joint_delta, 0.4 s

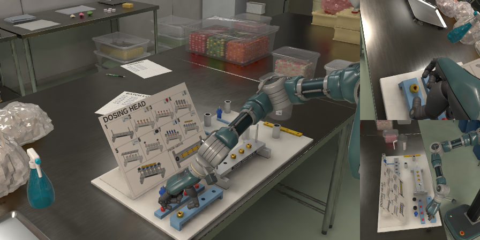R joints 67 24 -97 94 35 -53 61, 541 66 67, -1 0 -100, 88 47 -2, 29, tips 16 17 107, 16 77 108, 6 44 74, -10 40 66, -21 39 60. Torso joints 776. Base. Camera 118 928 861, 39 -80 -45, -90 -43 -1

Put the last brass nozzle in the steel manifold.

R495498500495493505502496t500503500i501496500m500500499r500500499l500500499 B500500500
